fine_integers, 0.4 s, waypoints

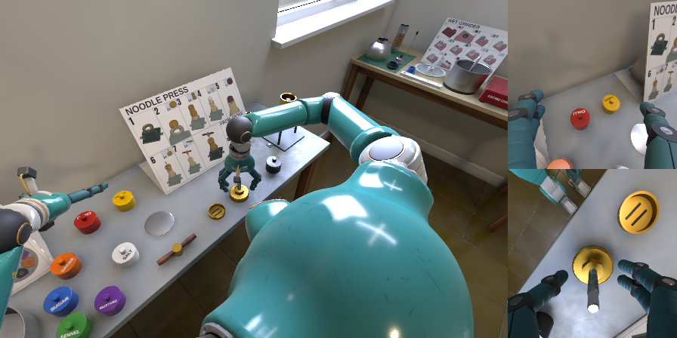R 382 -150 45, 0 0 -100, 72 70 0, 67, tips 0 -42 145, 12 43 147, -12 42 146. L 552 246 198, 71 -38 -60, -47 -88 0, 126, tips 0 75 145, 12 -74 147, -12 -74 147. Base. Camera -2 208 691, 46 -51 -73, -71 -71 5
38205,-14995,4514,12174,28921,-27,6749,0,-4198,14509,1151,4275,14654,-1152,4246,14645,55234,24606,19804,25480,-6434,12835,12610,0,7513,14545,1151,-7407,14654,-1152,-7407,14654,0,0,0

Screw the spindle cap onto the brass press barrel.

38200,-14970,1979,12176,28918,-26,7291,0,-4540,14504,1152,4394,14652,-1151,4487,14631,55233,24604,19807,25478,-6435,12837,12610,0,7515,14543,1152,-7410,14652,-1151,-7410,14652,0,0,0
